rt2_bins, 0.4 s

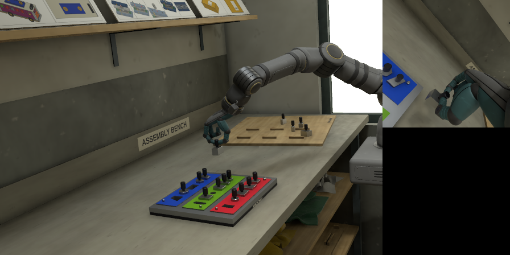R 500 410 97, 2 -1 -100, 100 -4 2, 3, tips 15 27 90, 16 48 92, 5 37 53. Base. Camera -131 1539 433, 52 -83 -21, -85 -51 -10

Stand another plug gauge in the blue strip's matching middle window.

0 128 127 129 128 128 128 255 128 128 128 128 128 128 128 128 128 128 147 128
